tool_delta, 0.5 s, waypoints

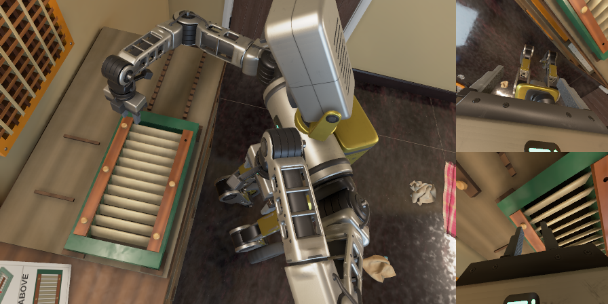R -206 818 524, 0 100 0, 88 0 -48, 36. L 151 665 252, 0 100 0, -31 0 95, 110. Base. Camera 950, 11 89 45, 99 -12 0

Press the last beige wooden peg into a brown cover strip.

R606360525499500465500 B500500500
